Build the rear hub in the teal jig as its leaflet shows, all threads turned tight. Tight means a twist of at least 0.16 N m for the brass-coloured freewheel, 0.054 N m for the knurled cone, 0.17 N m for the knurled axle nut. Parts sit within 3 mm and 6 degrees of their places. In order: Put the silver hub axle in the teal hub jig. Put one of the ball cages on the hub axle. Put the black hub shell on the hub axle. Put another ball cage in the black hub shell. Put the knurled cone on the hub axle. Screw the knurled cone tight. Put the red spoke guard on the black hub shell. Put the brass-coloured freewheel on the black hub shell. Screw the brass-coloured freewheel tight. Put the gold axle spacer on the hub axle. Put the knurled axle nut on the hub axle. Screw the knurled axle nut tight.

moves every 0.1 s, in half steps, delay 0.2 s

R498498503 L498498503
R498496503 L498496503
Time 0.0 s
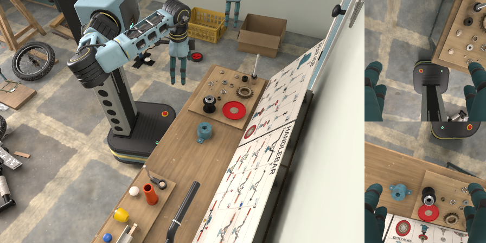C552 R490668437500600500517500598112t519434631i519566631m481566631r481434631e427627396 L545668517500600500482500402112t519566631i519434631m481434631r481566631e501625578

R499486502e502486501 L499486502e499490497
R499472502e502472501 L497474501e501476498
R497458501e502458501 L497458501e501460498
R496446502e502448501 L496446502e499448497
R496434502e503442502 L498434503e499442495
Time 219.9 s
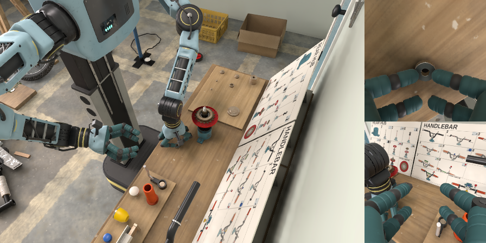C552 R453677363595531503503500400039t519472631i519528631m481528631r481472631e392590334 L480730396499600500406499466014t519515609i519485609m481489607r481511607e499636460

L491432499
L489430498t500493496i500510493m500503499r500497499
L489428498
L491428499503498499500
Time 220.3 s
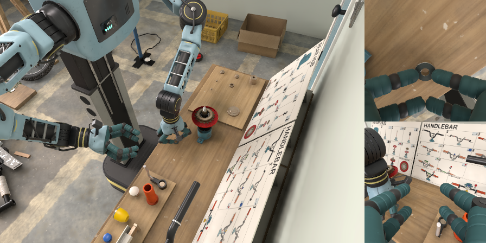C552 R453677363595531503503500400039t519472631i519528631m481528631r481472631e392590334 L479721395499600499406499466014t519515609i519485609m481492605r481508605e503631460

L496432500502482501500
L506438501500456500500
L516446505500426500500
L521450503500404500500
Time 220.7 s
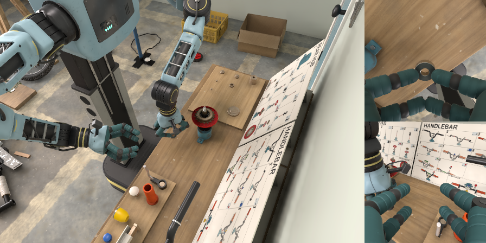C552 R453677363595531503503500400039t519472631i519528631m481528631r481472631e392590334 L478709395500600500407500464013t519514609i519485609m481493605r481507605e506625460

L524454503502392501500
L528458500502386501500
L528462500502382501500
L530466497503382499500
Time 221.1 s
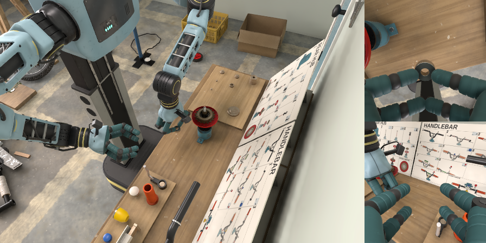C552 R453677363595531503503500400039t519472631i519528631m481528631r481472631e392590334 L481701395500600499435499424013t519514609i519485609m481493605r481507605e509622463

L533468496501382498500
L535468496501382498500
L539470498500382500500
L543470498500382500500
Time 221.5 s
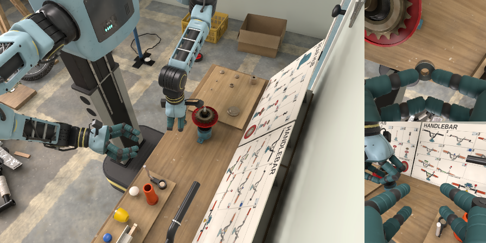C552 R453677363595531503503500400039t519472631i519528631m481528631r481472631e392590334 L486695394499600500497500400013t519514609i519485609m481493605r481507605e511620464

L547470500500382500500
L550470502500382500500
L555470505500382500500
L559470507500382500500
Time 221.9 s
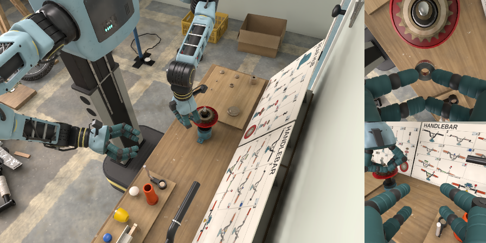C552 R453677363595531503503500400039t519472631i519528631m481528631r481472631e392590334 L492690393499600500554500416013t519514609i519485609m481493605r481507605e513619466

L564470513501384498500
L567474517503390499500
L561486518500408500500
L545504515500432500500
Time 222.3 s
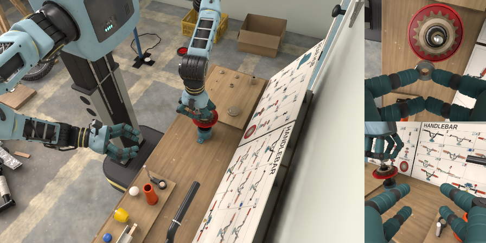C552 R453677363595531503503500400039t519472631i519528631m481528631r481472631e392590334 L503685394500600500597500477013t519514609i519485609m481493605r481507605e515618469

L528514512500458500500
L512512507t500494497i500511493m500501500
hold
hold
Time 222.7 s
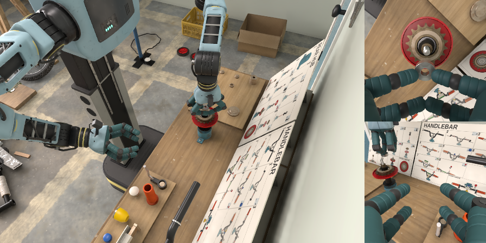C552 R453677363595531503503500400039t519472631i519528631m481528631r481472631e392590334 L512684396499600500598500521013t519514609i519485609m481493605r481507605e517618472

Lr500499500
Li500510493
Lm500499500r500501500
L498500508t500494497i500509494
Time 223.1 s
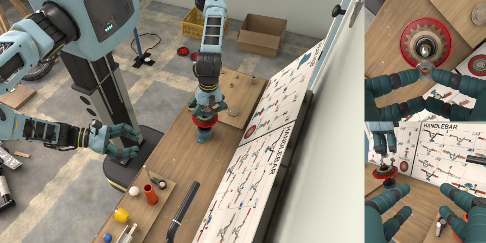C552 R453677363595531503503500400039t519472631i519528631m481528631r481472631e392590334 L512685397500600500597500524013t519515610i519485609m481493605r481507605e517619473

L496500511
L495502516
L495502516
L497502517498500499500
L495502516
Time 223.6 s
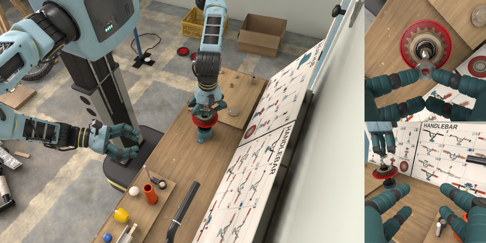C552 R453677363595531503503500400039t519472631i519528631m481528631r481472631e392590334 L512686398500600500597500524013t519515610i519485609m481492606r481508605e517619474

L495502516
L496502514501500498500
L497504510
L499506506
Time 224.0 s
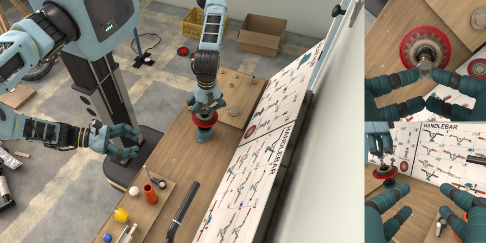C552 R453677363595531503503500400039t519472631i519528631m481528631r481472631e392590334 L511686400500600499597500524013t519515610i519485609m481492605r481508605e519619476

L498508503
L498506503
L498506503
L500506504
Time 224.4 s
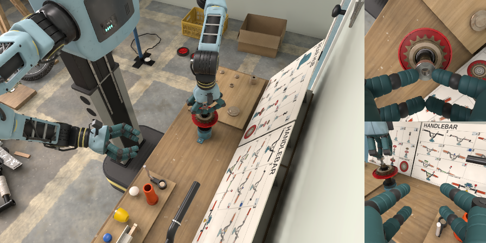C552 R453677363595531503503500400039t519472631i519528631m481528631r481472631e392590334 L511687401501600500597499524013t519515610i519485609m481492605r481508605e519619476

L501506503
L501508503
L499510502
L498512503
